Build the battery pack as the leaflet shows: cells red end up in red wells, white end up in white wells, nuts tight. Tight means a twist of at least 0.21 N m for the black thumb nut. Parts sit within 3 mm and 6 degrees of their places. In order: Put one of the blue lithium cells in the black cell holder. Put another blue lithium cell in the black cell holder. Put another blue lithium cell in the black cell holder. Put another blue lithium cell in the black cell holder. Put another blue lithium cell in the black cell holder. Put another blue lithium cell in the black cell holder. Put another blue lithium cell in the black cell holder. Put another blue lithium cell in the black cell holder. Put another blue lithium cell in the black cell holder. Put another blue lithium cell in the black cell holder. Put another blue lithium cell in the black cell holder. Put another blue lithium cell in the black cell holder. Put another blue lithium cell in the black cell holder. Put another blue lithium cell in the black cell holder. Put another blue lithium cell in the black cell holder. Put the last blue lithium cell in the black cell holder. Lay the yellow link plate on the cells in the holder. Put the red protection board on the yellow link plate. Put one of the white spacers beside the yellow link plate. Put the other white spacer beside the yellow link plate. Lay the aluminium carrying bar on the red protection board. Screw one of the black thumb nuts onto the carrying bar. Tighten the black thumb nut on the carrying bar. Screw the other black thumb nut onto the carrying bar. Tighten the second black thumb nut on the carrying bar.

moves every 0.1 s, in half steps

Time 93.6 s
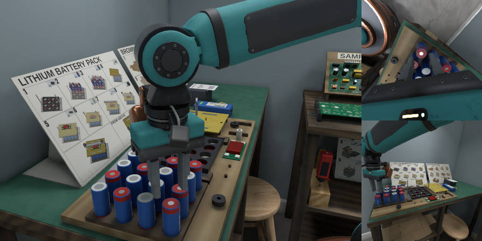C522 R495576353500600500410500456040

hold
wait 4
R504496502
R504494502
hold
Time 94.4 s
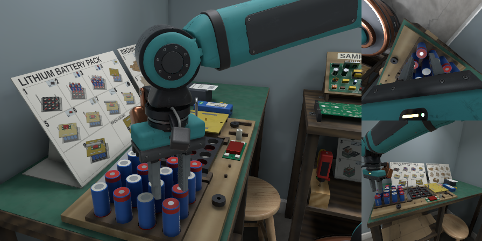C522 R495576353500600500410500456040

hold
hold
R503518499
R505536498
R505550498
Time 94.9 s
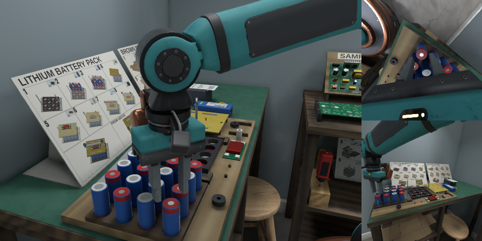C522 R495578353500600500410500456040

R504546500
R502532501
hold
hold
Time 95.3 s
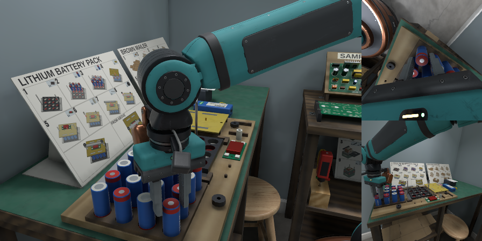C522 R495585353500600500410500456040

R502498501500502500484
hold
hold
hold
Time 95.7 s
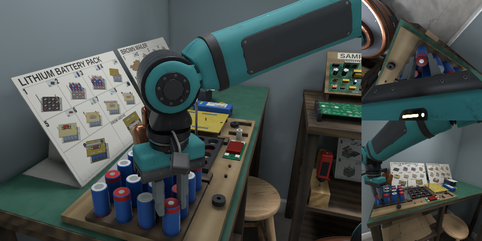C522 R495585353500600500410500457031

R504494502
R504474502
R504450502
R503428499
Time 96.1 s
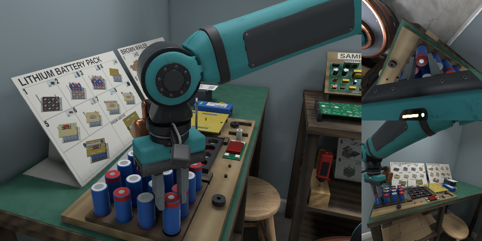C522 R496580353500600500410500457031

R501416503
R498402519
R495394542
R492410576
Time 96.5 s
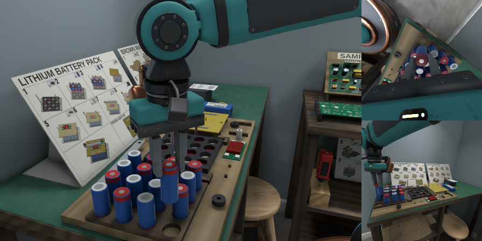C522 R495567355500600500410500457031

R487438607
R482470626
R480486635500500500500
R481496637
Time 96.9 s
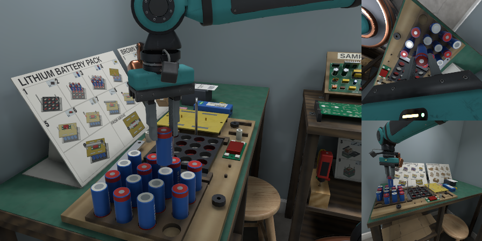C522 R492559374500600500410500457031

R482496640
R482498640
R484498641
R486500640
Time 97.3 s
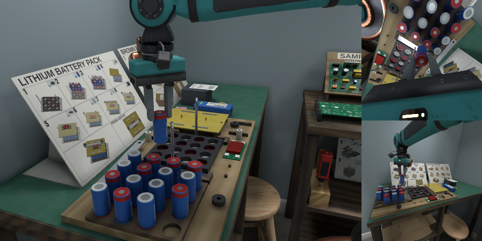C522 R488559401500600499410500457031

R489500639
R493508634
R497524627
R500556602
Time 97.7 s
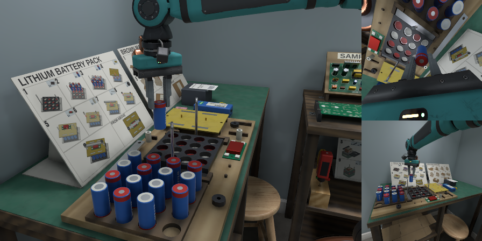C522 R487562423500600499410500457031

R501580572
R502586538
R501576516
R501548503
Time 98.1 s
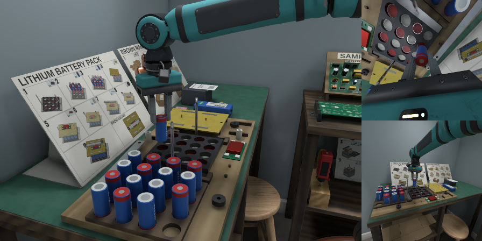C522 R486575430500600500410500457031

R503522499
hold
hold
hold
R504510497
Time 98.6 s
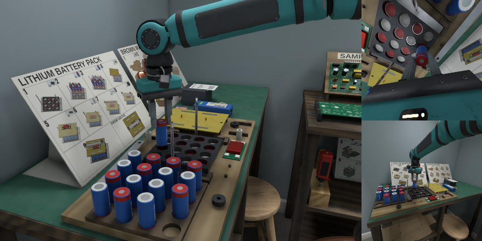C522 R487577430500600500410500457031

R506522496
R506532496
R504532497
R503522499
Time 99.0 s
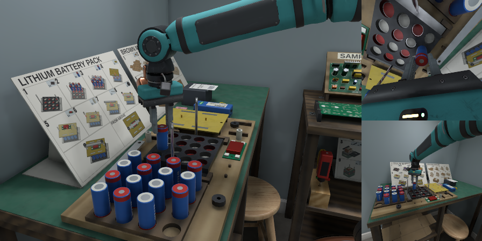C522 R487581430500600500410500457031

hold
hold
hold
hold
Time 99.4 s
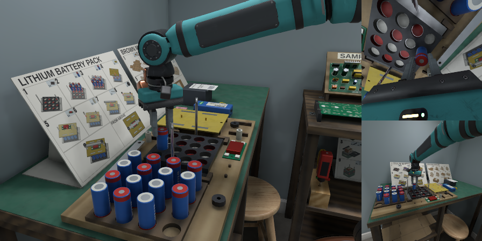C522 R487583430500600500410500457031

R500498500500500500510
R500498500500500500509
hold
R503498499
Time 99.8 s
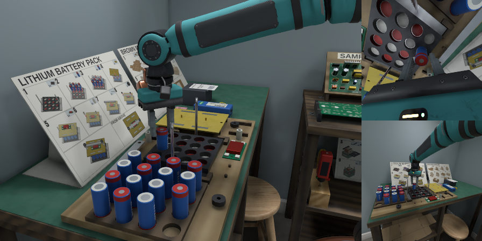C522 R487584430500600500410500457040

R503486499
R502462496
R492450479
R478454445
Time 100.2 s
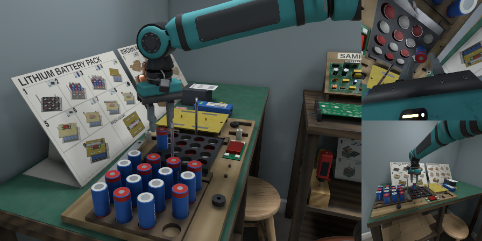C522 R487579429500600500410500457040

R465472412
R456486392
R453494386
R452496384
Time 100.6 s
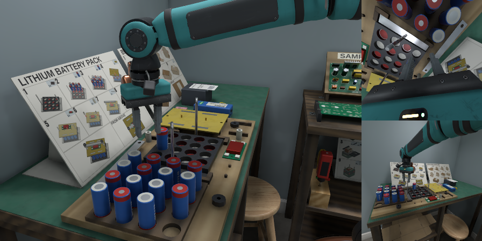C522 R479576410500600501410500457040

R452498384
R452498384
R453498384
R454498387
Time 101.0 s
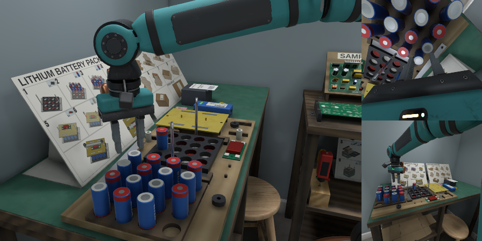C522 R471576393500600501410500457040

R458498398
R466498417
R479498446
R491498473
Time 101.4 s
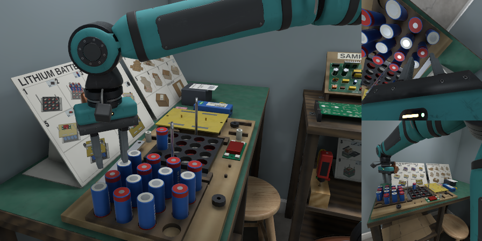C522 R464576377500600501410500457040

R498496490
hold
hold
hold
R504516502
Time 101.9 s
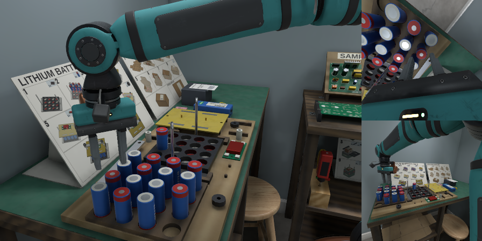C522 R464576376500600500410500457040

R504534502
R504546502
R504544502
R502528501
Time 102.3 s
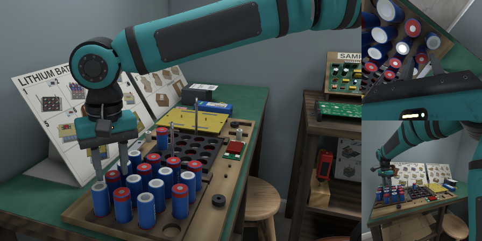C522 R464583377500600500410500457040

hold
R503502499
R503498499500500500484
hold
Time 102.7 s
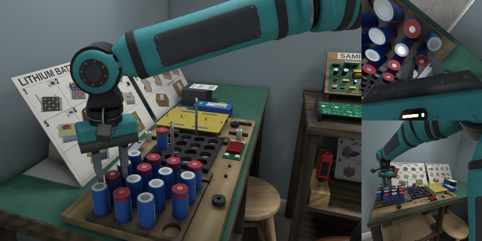C522 R464585376500600500410500457039

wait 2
R502494501
R504474502
R504450502
R504426502
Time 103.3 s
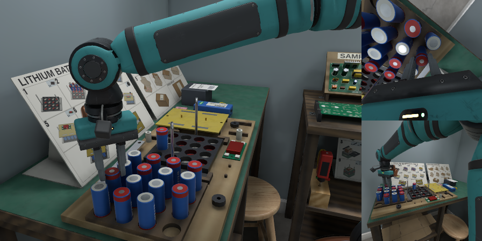C522 R464582376500600500410500457030

R503412504
R506394512
R513386528
R530410563
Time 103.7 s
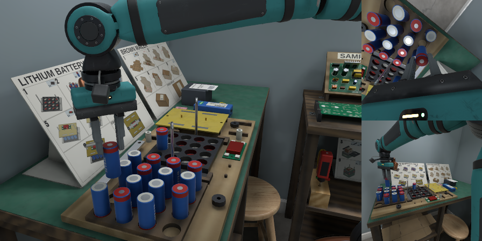C522 R465568377500600500410500457030

R544446599
R554478623
R557490631
R559494632
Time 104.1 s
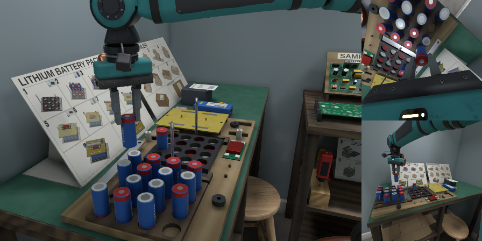C522 R471559394500600500410500457030

R558498634
R558498634
R558498634
R558498634
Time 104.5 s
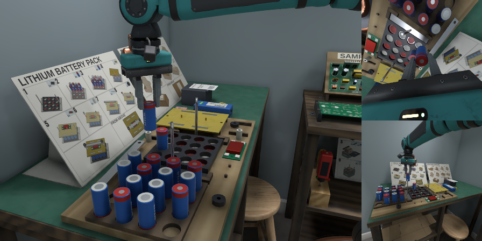C522 R481559416500600499410500457030

R558498634
R557506631
R554520623
R541550595
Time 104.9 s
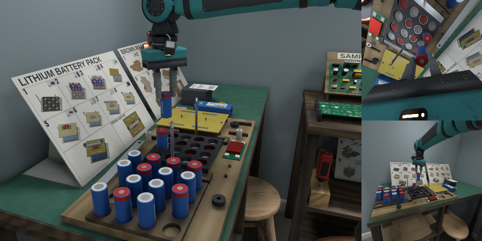C522 R491560441500600499410500457030

R528578562
R514588531
R506580512
R504550502
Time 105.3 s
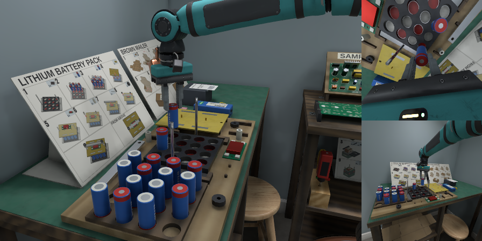C522 R494574449500600500410500457030

hold
R503504499
hold
hold
hold
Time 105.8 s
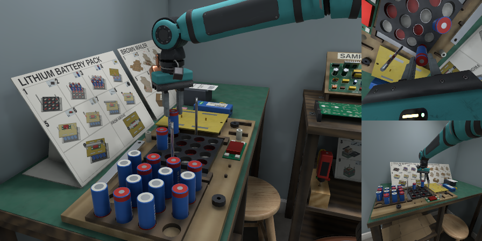C522 R495577449500600500410500457030

R499510497
R500522496
R500532496
R501530498
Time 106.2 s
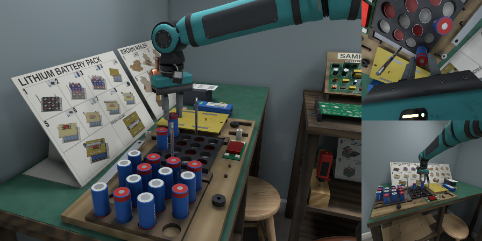C522 R494580449500600500410500457030

R503520499
hold
hold
hold
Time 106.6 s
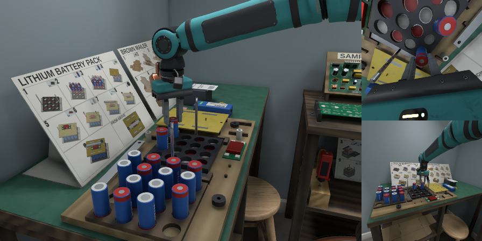C522 R494583449500600500410500457030

R501498498
hold
hold
R500498500500500500510
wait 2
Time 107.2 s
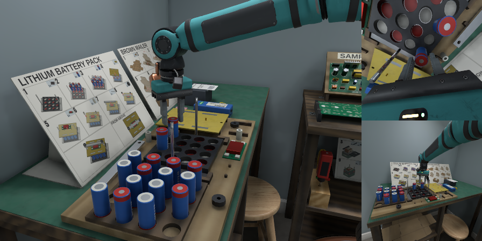C522 R494583449500600500410500457040

R503498499
R503494499
R503474499
R499450493
R489434468
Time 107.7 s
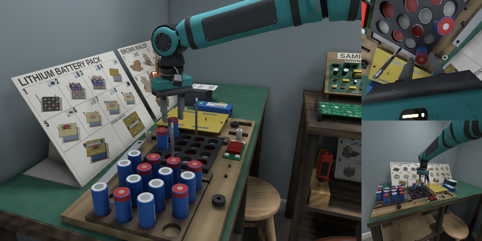C522 R494580449500600500410500457040

R476434440
R464454409
R455476394
R452492384
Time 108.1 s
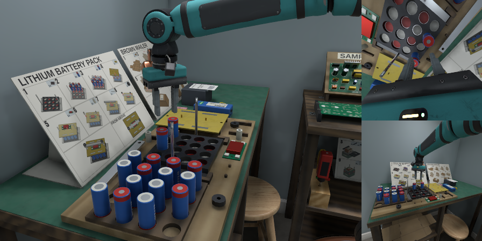C522 R489571436500600501410500457040

R451498381
R451498381
R451498381
R451502381
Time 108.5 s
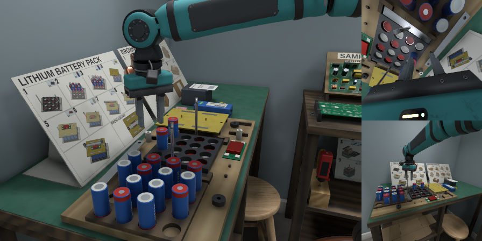C522 R481571418500600501410501457040

R454506387
R465518412
R477526442
R490522471
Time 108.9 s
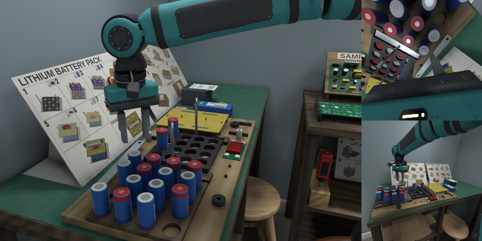C522 R473574400501600501410501457040

hold
hold
hold
R502516501
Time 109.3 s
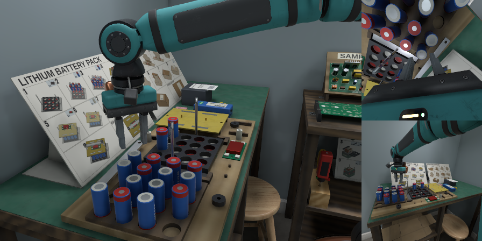C522 R472576398500600500410500457040

R502534501
R502548501
R502546501
R504528502
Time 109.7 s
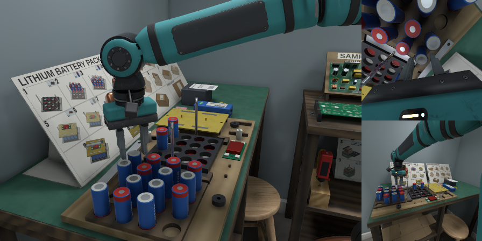C522 R472584398500600500410500457040

R504512502
hold
R502498501499500502483
hold
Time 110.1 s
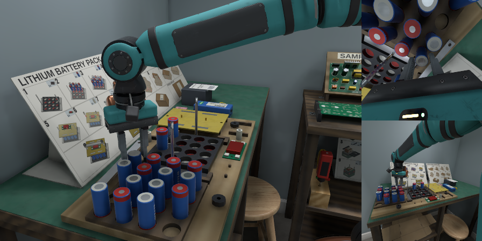C522 R472585398500600500410500457031

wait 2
R502494501
R503474499
R503450499
R504430500
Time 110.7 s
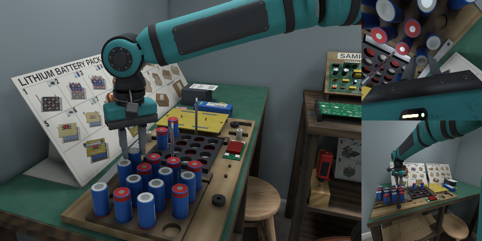C522 R472582398500600500410500457031

R504420502
R502402501
R503384504
R507372512
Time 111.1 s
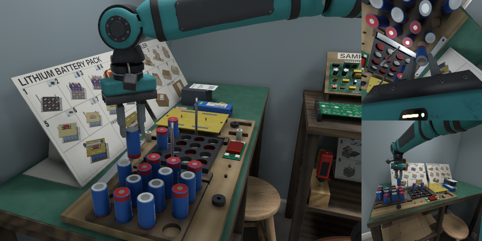C522 R472566398500600500410500457031

R514376527
R529398556
R540428583
R551458607
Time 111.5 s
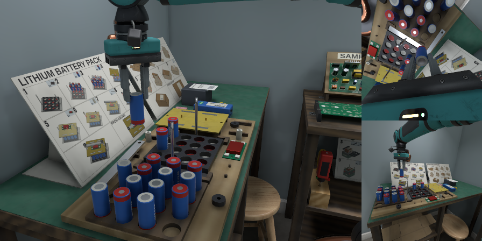C522 R475550404500600500410500457031

R555480617
R556496620
R556506620
R550526608
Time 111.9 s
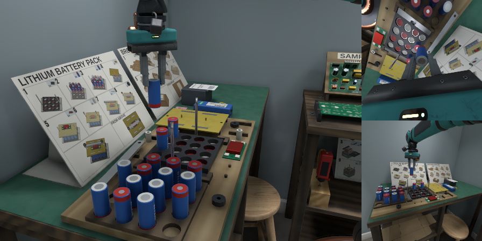C522 R485547426499600499410499457031

R544550592
R530576563
R518594537
R508602515
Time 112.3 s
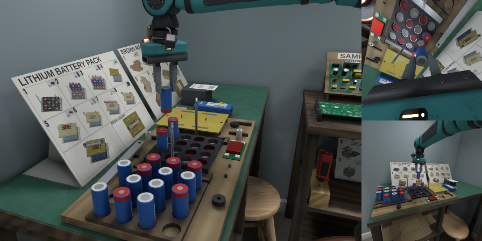C522 R490558439500600499410499457031

R505602504
R504590500
R503572499
R503542499
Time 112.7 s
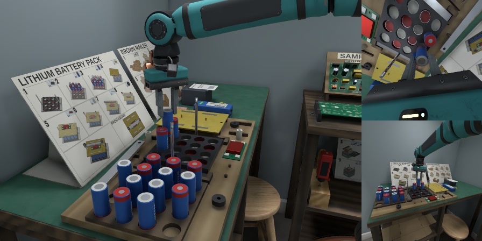C522 R491574439500600500410500457031

hold
R501502498
hold
hold
hold
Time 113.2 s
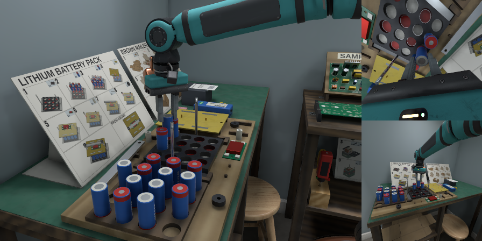C522 R491577439500600500410500457031

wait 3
R501510498
R501522498
R501532498
R503530499
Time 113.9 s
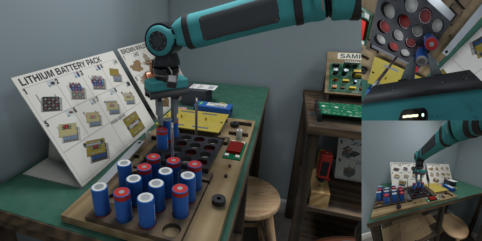C522 R491580439500600500410500457031

R503520499
hold
hold
hold
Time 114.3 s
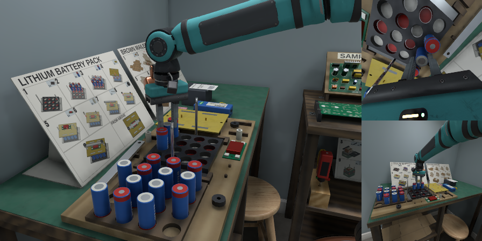C522 R491583439500600500410500457031

R502498501500500500510
R502498501500500500509
hold
hold
R501494498
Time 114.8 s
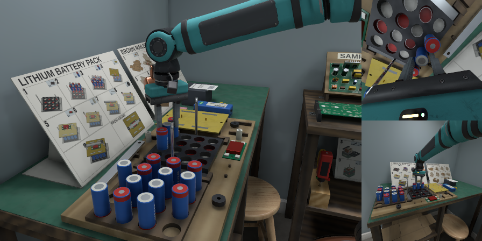C522 R491583439500600500410500457040

R501474498
R499450493
R489434468
R475434437
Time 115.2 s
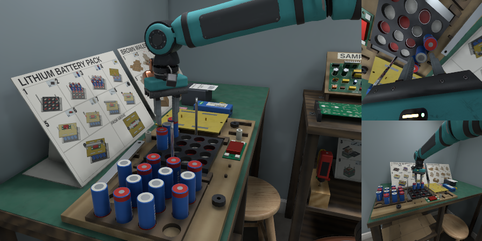C522 R490577438499600500410499457040

R463456407
R454476392
R450492383
R449496380
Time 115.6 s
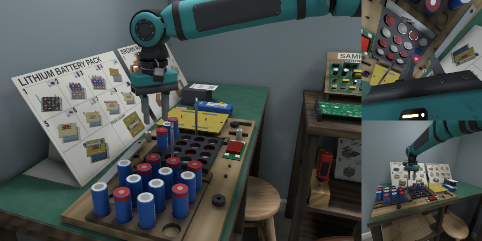C522 R483572421500600500410500457040

R450498378
R451498376
R451502379
R453506386
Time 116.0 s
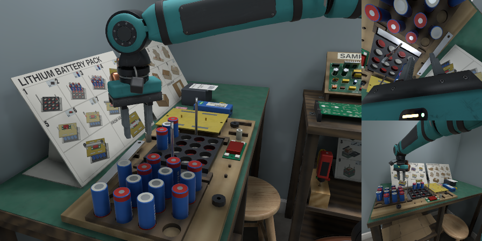C522 R474572400500600501410500457040

R463516411
R476526440
R489522468
hold
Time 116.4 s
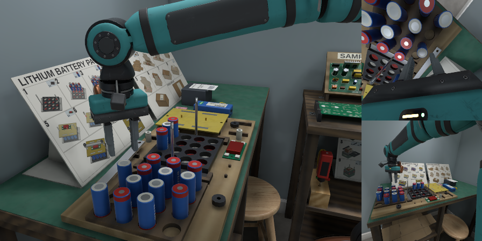C522 R469575388500600500410500457040

hold
hold
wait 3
R503498504
hold
